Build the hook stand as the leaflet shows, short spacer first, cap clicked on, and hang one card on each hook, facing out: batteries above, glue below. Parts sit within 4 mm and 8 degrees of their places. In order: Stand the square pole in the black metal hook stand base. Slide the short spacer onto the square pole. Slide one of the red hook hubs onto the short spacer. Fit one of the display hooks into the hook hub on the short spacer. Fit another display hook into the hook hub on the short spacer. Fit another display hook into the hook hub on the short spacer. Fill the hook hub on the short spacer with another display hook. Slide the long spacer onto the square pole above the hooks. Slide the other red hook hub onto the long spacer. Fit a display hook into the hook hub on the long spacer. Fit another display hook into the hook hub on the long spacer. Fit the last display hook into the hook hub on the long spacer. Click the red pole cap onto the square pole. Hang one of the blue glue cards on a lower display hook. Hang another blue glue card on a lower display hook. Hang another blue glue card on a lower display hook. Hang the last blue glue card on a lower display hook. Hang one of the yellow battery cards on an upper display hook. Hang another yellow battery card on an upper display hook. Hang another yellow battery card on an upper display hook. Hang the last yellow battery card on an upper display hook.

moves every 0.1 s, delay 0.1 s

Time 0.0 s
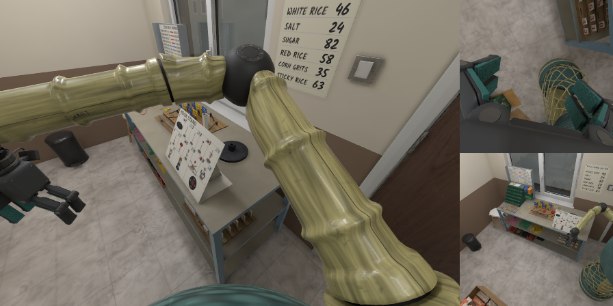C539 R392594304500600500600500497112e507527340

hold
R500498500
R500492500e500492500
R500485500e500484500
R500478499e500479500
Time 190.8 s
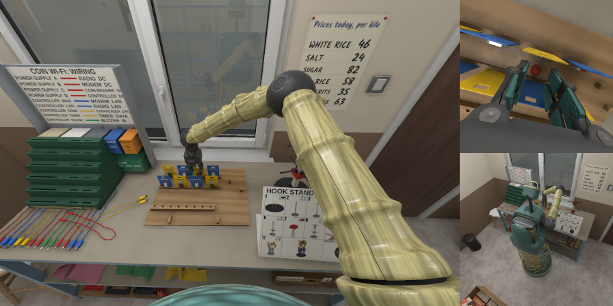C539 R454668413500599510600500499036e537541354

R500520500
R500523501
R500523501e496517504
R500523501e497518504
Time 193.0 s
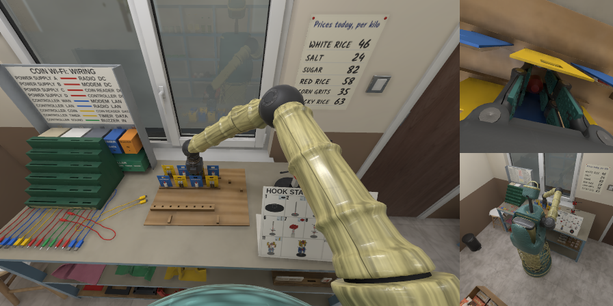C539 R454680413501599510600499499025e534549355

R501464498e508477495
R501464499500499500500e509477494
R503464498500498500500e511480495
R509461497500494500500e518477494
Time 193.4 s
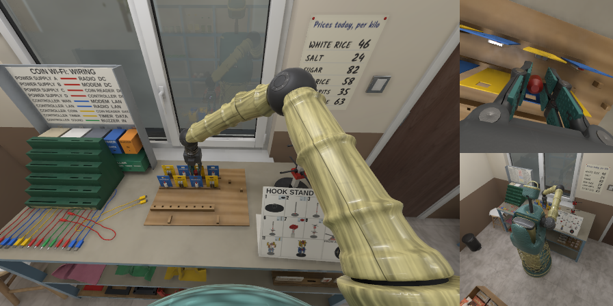C539 R455662412501599511600499500025e539536352

R517457498500489500500e529475493
R526451497500484500500e539473491
R533446497500481500500e548472489
R539446496499479500500e554475487
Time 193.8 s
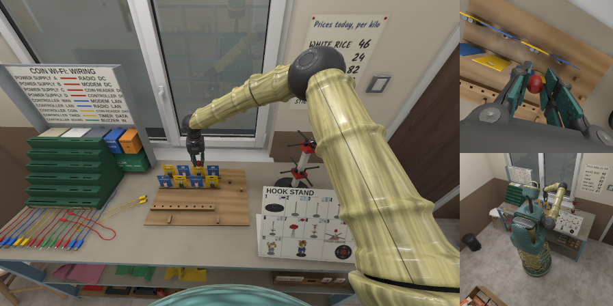C539 R462645411499599511599499515025e550527349

R543449495499477500500e557480486
R550455495500476499500e562485484
R556461495500476499500e564490482
R560471494499477500500e565497481
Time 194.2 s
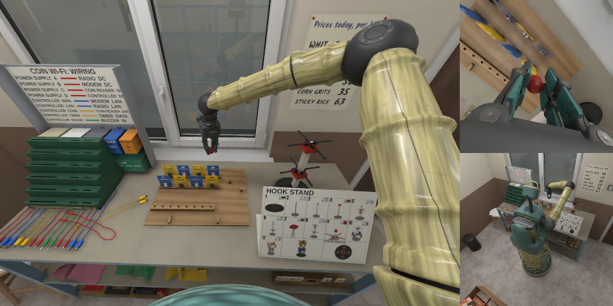C539 R480623409496599510588499547025e575517342

R564478494499478500500e566502479
R565482494500478499500e564505477
R566483493500478499500e562508475
R566484493500478499500e559510473
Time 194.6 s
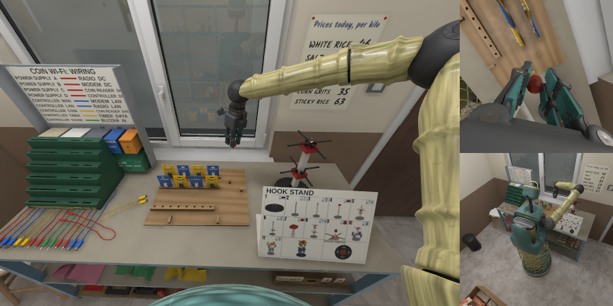C539 R507612406492599508567499574025e603517333

R567485493500478499500e555512471
R567484493499478499500e552513469
R566484493499478499500e548514469
R566483494500478499500e545514468
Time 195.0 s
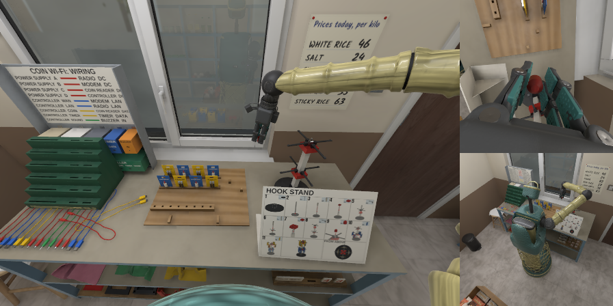C539 R540604402490599505535499594025e633523316

R565483493500478499500e540513468
R563480493500478499500e536514469
R560477494499479499500e530512472
R554478495499481499500e523509476
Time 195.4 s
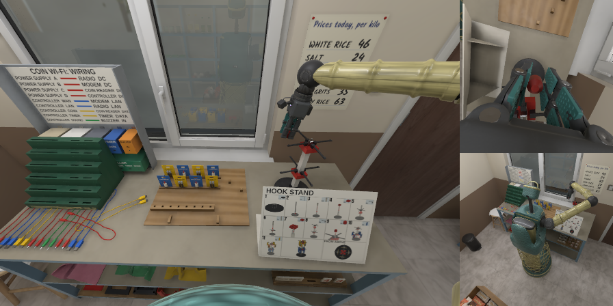C539 R567595399489599501503499600025e649529302

R545482496500484499500e518508480
R532498497500488499500
R520513498500492499500
R510517499
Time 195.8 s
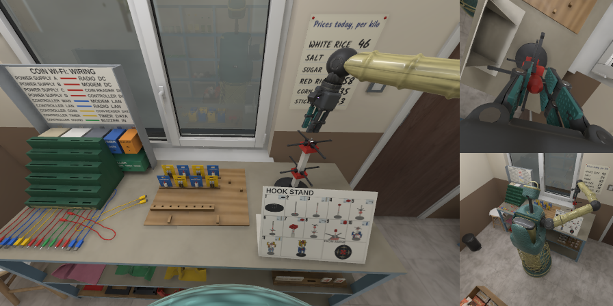C539 R584590397489599499483499598025e655532296

R503513500
R500506500
hold
hold
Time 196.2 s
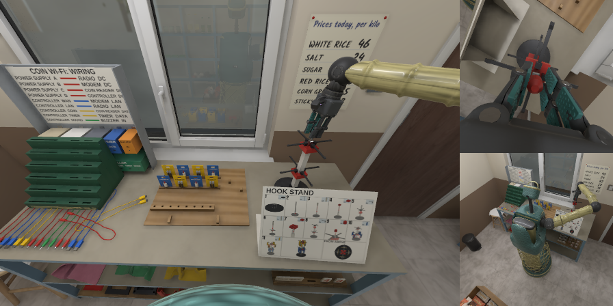C539 R586596397490599498480500598025e656534296

hold
R499500499
R498500499
hold
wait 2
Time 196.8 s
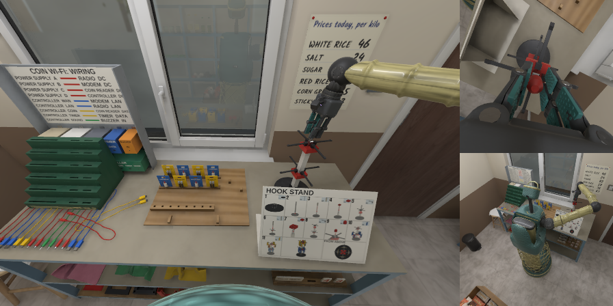C539 R586596396490599498480499598025e656534296

R499501501499499499500
R499502502498499499500
R498504501498500499500
R499505500
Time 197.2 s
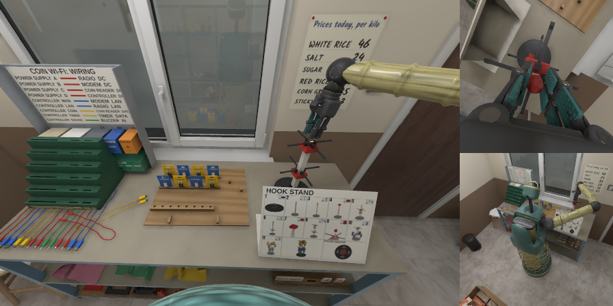C539 R586597397490599496479502598025e656534297

R500504499
R500502499
R499503500
R499504500
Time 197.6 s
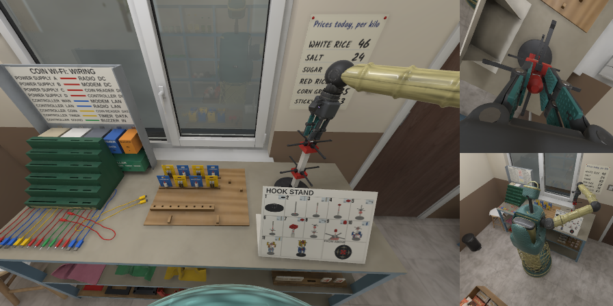C539 R586599397491599496479502598025e655534297

R499504500
R499505500
R499506500
R499506500
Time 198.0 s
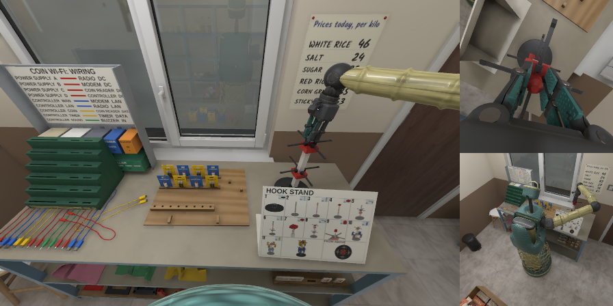C539 R586601397491600496479502598025e655535298

hold
R499503499
Re502505500
hold
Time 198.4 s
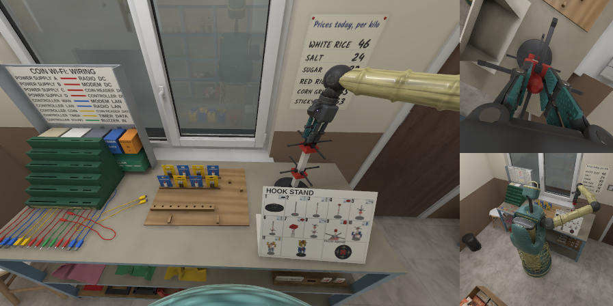C539 R586602397491600496479502598025e656535298

hold
R500504500
R500506499
R500508499
R500509500
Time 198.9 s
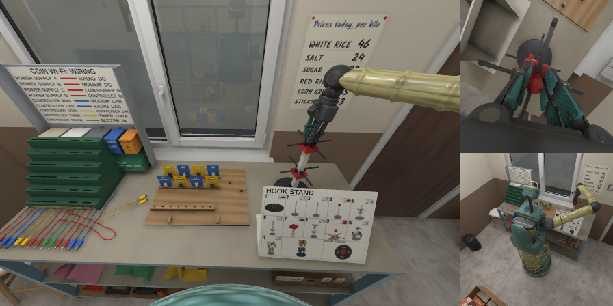C539 R586602397491600496479502598025e656536298

R500509500
hold
R500506500
R500503500
R500499500
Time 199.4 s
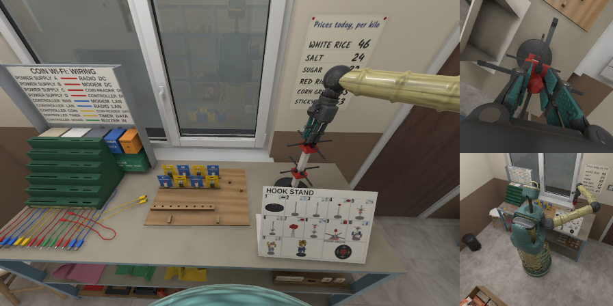C539 R586602397491600497479501598025e656536298

R500496499
hold
R499497499
hold
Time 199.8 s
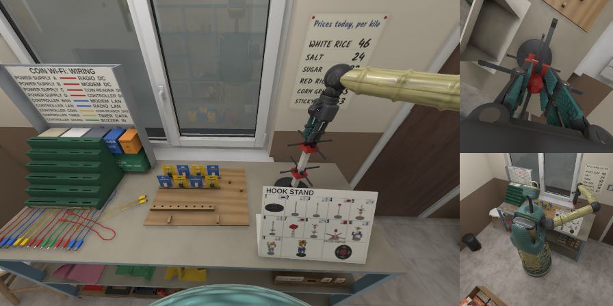C539 R586601397491599496479502598025e656535297

hold
R499502500
R499504499
hold
